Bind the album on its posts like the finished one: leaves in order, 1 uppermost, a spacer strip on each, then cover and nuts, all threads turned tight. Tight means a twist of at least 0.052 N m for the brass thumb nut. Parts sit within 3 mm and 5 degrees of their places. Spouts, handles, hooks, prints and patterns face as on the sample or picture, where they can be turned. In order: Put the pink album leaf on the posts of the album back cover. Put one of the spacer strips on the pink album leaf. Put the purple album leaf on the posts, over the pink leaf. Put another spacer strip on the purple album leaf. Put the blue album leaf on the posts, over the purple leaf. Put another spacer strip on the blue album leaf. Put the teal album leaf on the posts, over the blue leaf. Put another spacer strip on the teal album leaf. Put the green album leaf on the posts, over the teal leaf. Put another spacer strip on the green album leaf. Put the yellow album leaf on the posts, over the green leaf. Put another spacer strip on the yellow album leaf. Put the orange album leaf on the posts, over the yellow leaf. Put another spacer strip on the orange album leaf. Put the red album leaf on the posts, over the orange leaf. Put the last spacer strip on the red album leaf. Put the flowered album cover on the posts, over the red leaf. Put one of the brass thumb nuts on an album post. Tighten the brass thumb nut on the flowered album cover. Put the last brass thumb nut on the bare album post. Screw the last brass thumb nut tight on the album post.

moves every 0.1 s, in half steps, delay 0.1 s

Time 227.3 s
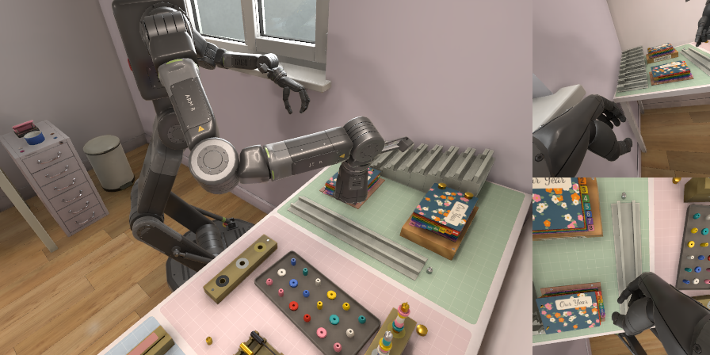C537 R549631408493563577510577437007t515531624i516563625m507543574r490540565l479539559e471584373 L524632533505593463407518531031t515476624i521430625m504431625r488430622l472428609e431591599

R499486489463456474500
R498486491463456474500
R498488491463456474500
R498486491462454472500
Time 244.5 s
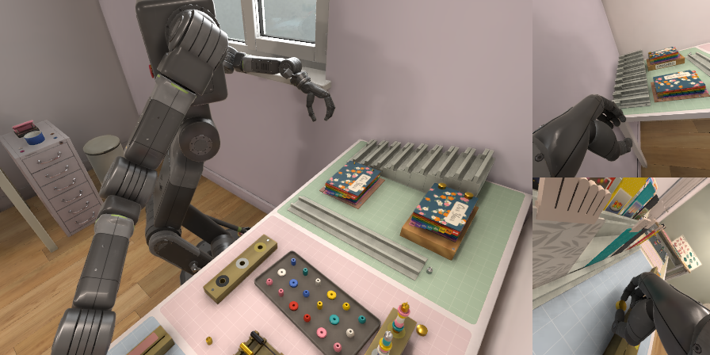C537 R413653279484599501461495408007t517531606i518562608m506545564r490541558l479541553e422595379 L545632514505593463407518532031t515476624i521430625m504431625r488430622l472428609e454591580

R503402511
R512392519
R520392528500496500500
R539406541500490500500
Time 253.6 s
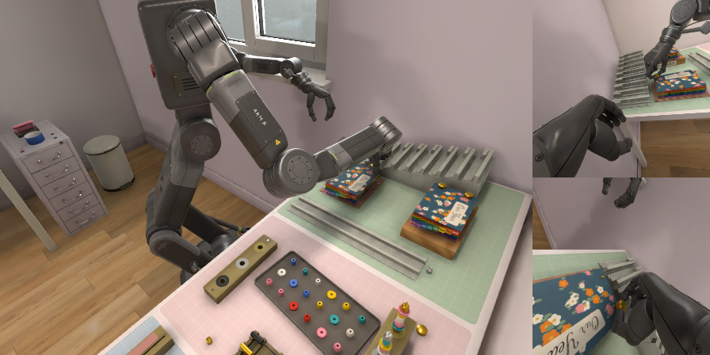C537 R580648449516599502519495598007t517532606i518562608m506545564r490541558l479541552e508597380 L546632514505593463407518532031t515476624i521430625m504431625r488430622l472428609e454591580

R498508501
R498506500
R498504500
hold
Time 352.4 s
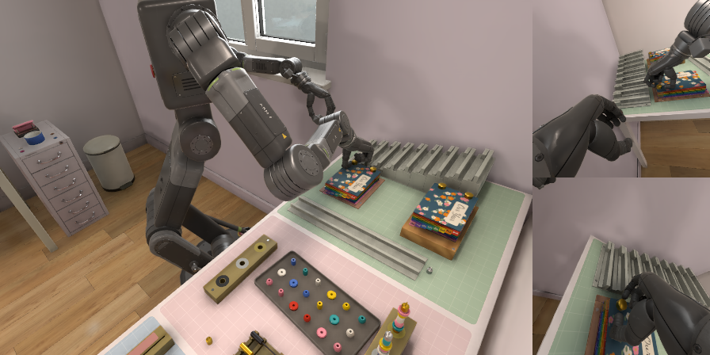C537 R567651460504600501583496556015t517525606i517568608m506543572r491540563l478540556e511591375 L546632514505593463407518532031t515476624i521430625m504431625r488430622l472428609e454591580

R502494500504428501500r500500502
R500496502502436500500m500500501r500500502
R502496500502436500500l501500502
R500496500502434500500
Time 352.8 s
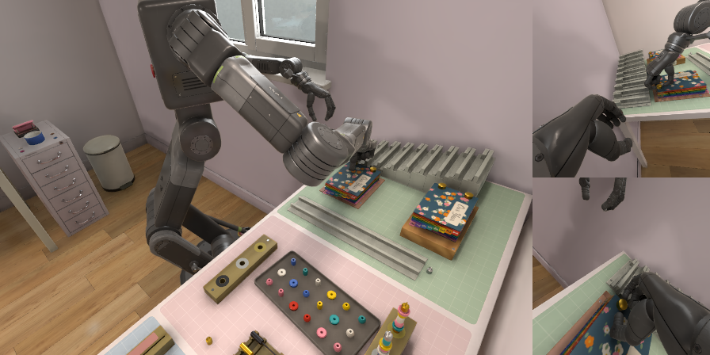C537 R567651460502600504543496590015t517526606i517568607m506544574r490540565l478540558e521578372 L546632514505593463407518532031t515476624i521430625m504431625r488430622l472428609e454591580

R500496502502434500500
R499496504502432499500
R499496504502420500500l500499501
R497496503500400500500
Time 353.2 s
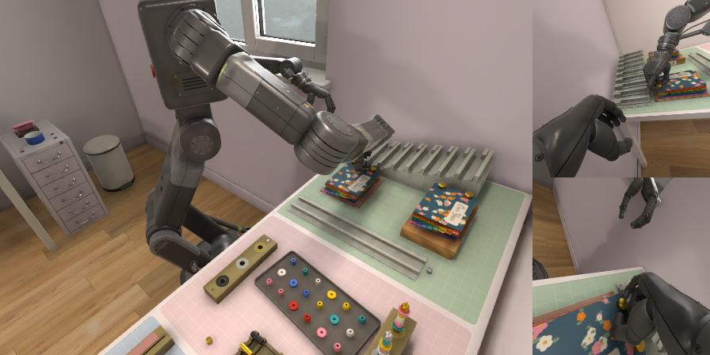C537 R568651460500600505499495600015t517526606i517568607m506543574r490541566l479540559e526577378 L546632514505593463407518532031t515476624i521430625m504431625r488430622l472428609e454591580

R497496505500388500500t501505500i501495500e550496605
R497496505500386500500
R498496501500408500500i500495500
R496496499500448500500t500502500i499500500
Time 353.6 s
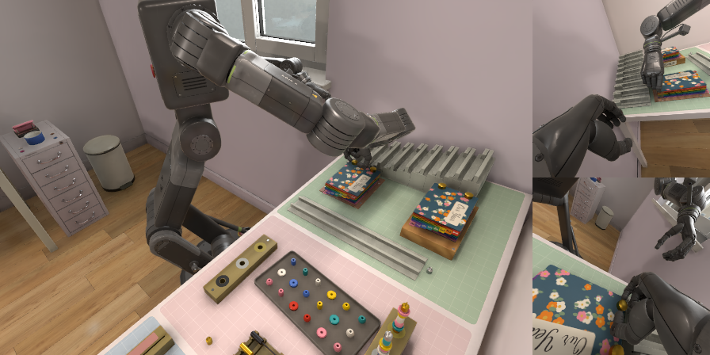C537 R567651461496600504433494574009t518529607i518564608m506543574r490541566l479539560e534577397 L546632514505593463407518532031t515476624i521430625m504431625r488430622l472428609e454591580

R497498497t499498500i500499500
Rt500500499i501497499m500500499r500500499l500501499
Rt500503498i501494498m500500497r500500497l501500497
R500498498498502500500i501494497l501500497
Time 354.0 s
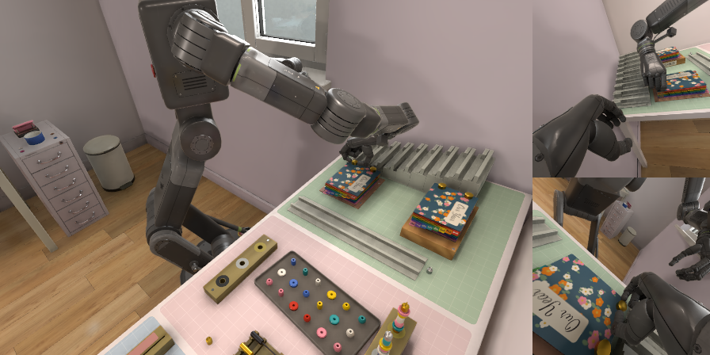C537 R567650461495600504418494557009t517529606i518563608m506543574r490541566l479539560e536577404 L546632514505593463407518532031t515476624i521430625m504431625r488430622l472428609e454591580

R500500498498534500500t500504499i501494498m500500497r500500497l501501497
R500500498500574498500t501505499m500500497r500500497l501500497e474506415
R501500494500606498500t501505498i501494498m500500497r500500497l500500498
R501498494500620500500t500505498m500500497r500500497l500500498
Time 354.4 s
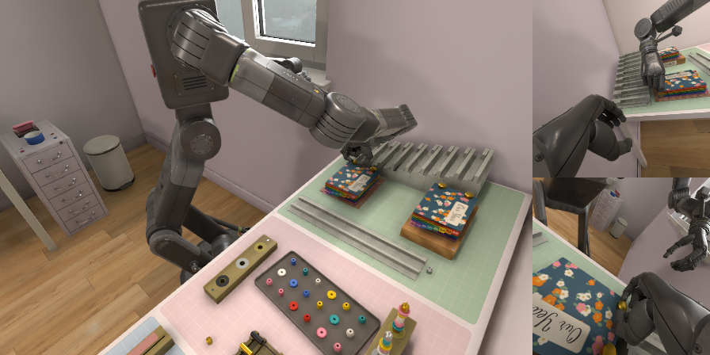C537 R567651461497600503433495574006t518531606i518561607m507544570r490540562l479540556e534577397 L546632514505593462407518532031t515476624i521430625m504431625r488430622l472428609e454591580

R500498494502608500500m500500497r500500497l500500498
R499498496502588499500m500500497l500501498e470486431
R499500496500576498500i501493497m500500497r500501498l500501498
R499500496500570500500e481490462
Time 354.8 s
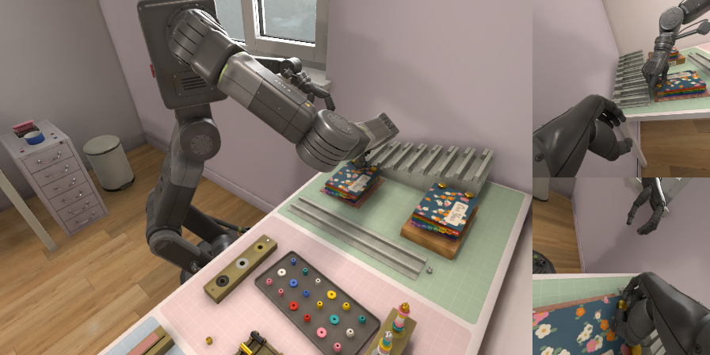C537 R567651461500600505498495600006t518532606i518562608m507544566r490540559l479540553e526576378 L545632514505593463407518532031t515476624i521430625m504431625r488430622l472428609e454591580

R499500496502566500500m500501498r500501498l500501499
R499500496502564500500
R497498497500562498500
R497500497500564500500r499501499l500501499
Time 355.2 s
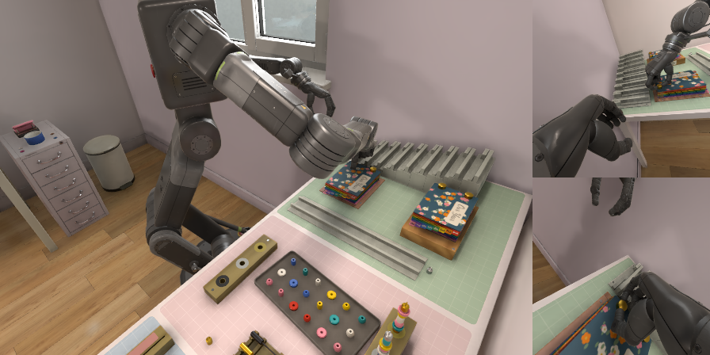C537 R567651461502600505543495590006t518532606i518562608m507544563r490541557l478541552e522576372 L546632514505593463407518532031t515476624i521430625m504431625r488430622l472428609e454591580

R497500497500578500500
R497500497500594500500
R497498495499610498500
R497498495499620498500
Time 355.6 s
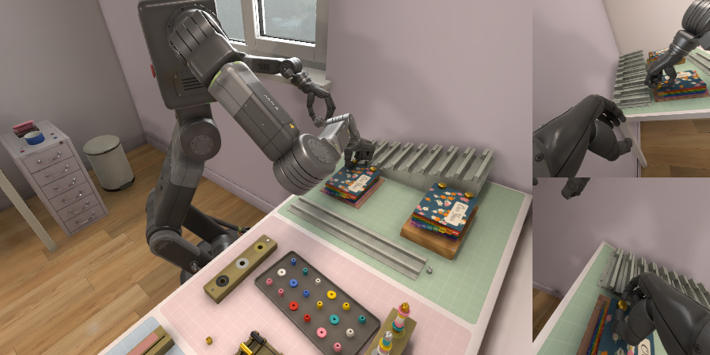C537 R567651460504600503582495557006t518532606i518562608m507545563r490542556l478542551e513588374 L546632514505593463407518532031t515476624i521430625m504431625r488430622l472428609e454591580

R497498497498626500500
R497500497500626500500e479564631
R496500499498622500500
R496498499498614500500r500501500
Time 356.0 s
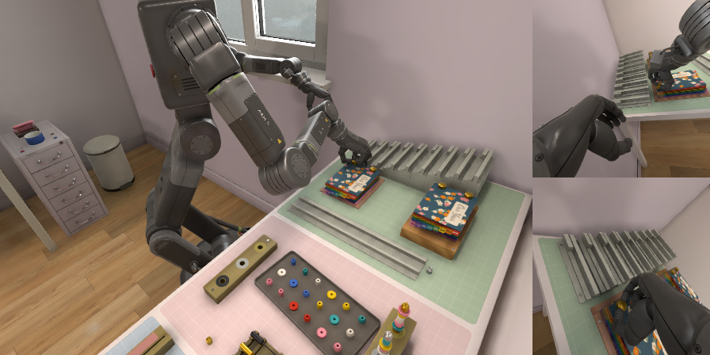C537 R567651460505600500597495476006t518532606i518562608m507545563r490542556l478542551e505605395 L545632514505593463407518532031t515476624i521430625m504431625r488430622l472428609e454591580

R496498499498586500500t499502499i500497499
R497498497498548500500t500500499i500501500r500499500
R499498496500492500500t500499500r500499500e507496487
R499498496500438500500t500498500i500501500e505492425
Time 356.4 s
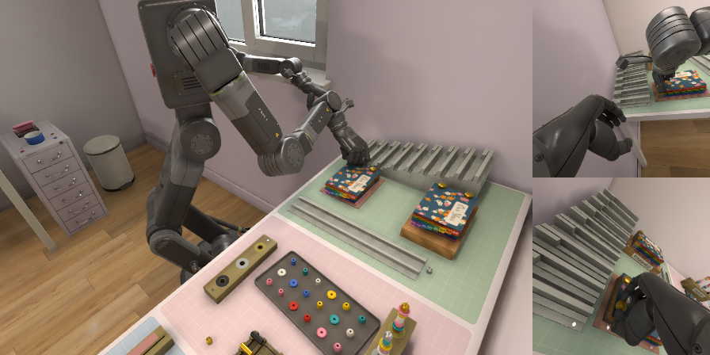C537 R567651460504600496566495425007t518531606i518562608m507545563r490542556l478542551e504609415 L546632514505593462407518532031t515476624i521430625m504431625r488430622l472428609e454591580

R501498494500398500500t500497500i500502499
R499500496500378500500t500497500i500503500e508464362
R499500498500370500500t499495501i500504500m500499504r500499504l500499501
R498498500501370502500t498496500i499503500m500499507l501498505
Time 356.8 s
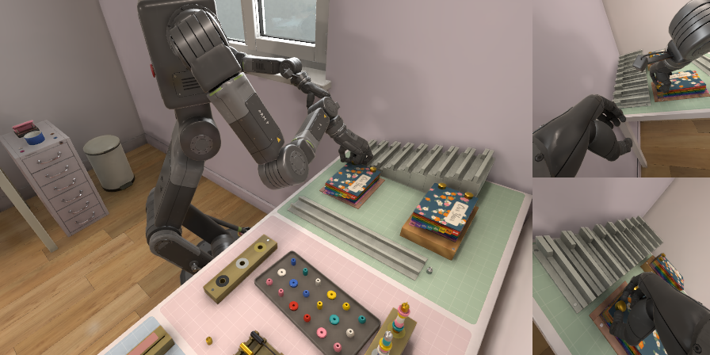C537 R567651460505600498596494473011t519528606i518565608m507545563r490542556l478542551e506605396 L545632514505593463407518532031t515476624i521430625m504431625r488430622l472428609e454591580

R500496502501374502500t498499500m500499507r500499507l500498504e533414393
R498496501502384500500m500500506l501498506
R498496501504394501500t500501500m500500504r500500504
R498496501504412501500r500500502l501500504
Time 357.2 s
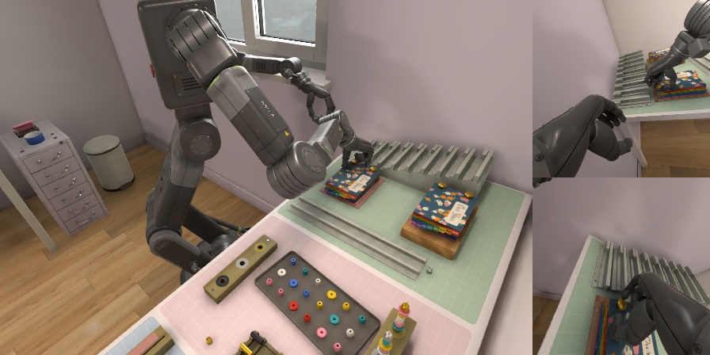C537 R567651460504600501584496554015t517525607i517568608m507543571r490540563l478539556e512590375 L546632514505593463407518532031t515476624i521430625m504431625r488430622l472428609e454591580

R500494500504428501500r500500502l500500502
R500496500502434500500m500500501l500500501
R502496500502438499500
R500496500502438499500
